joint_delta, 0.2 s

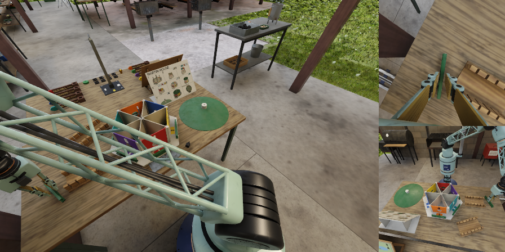R joints -41 59 85 0 36 19, 695 589 54, -1 0 -100, 37 -93 0, 23. Torso joints 160. Base. Camera 43 162 848, 53 -40 -74, -61 -80 0

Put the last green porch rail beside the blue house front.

R500505501500492500500 B500500500
